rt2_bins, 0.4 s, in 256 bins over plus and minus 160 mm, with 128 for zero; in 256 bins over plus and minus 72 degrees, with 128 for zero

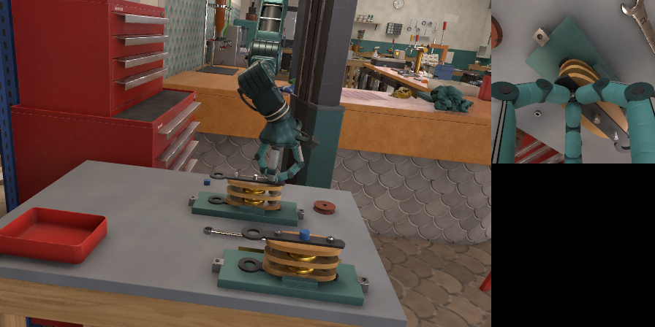R 202 477 940, 0 0 -100, 100 -4 0, 9, tips 0 -13 136, 11 6 137, -11 7 137. Base. Camera 544 1287 1277, -29 -90 -33, -96 28 10

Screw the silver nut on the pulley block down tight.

0 128 128 127 128 128 121 255 128 130 126 126 127 126 130 127 126 128 128 128
